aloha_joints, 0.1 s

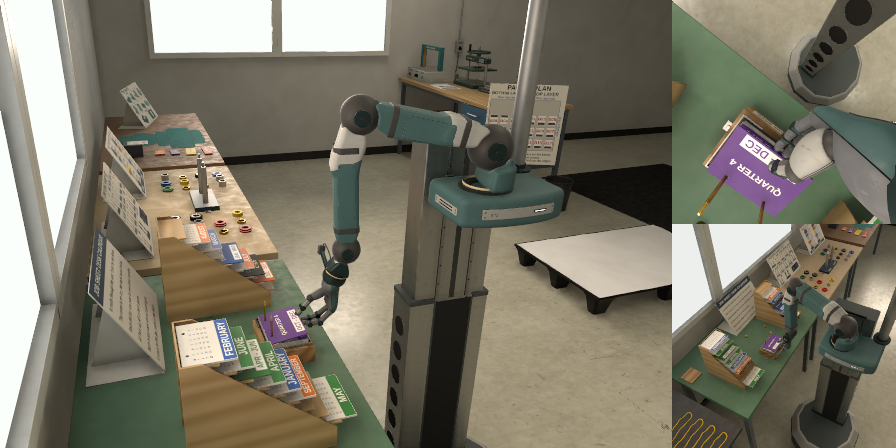R joints 104 70 112 -23 170, -59 -454 916, -10 -83 -54, -1 55 -84, 15, tips 15 32 124, 21 62 125, 4 62 126. Torso joints 918. Base. Camera 1234 -809 1750, -87 30 -38, 32 95 2
[1.808, 1.229, 1.954, -0.397, 2.973, 0.16, 0.015, 0.032, 0.124, 0.021, 0.062, 0.125, 0.004, 0.062, 0.126, 0.918, 0.000, 0.000, 0.000]

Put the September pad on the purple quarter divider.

[1.822, 1.196, 2.049, -0.456, 2.987, 0.15, 0.015, 0.031, 0.125, 0.021, 0.062, 0.125, 0.004, 0.062, 0.126, 0.918, 0.000, 0.000, 0.000]
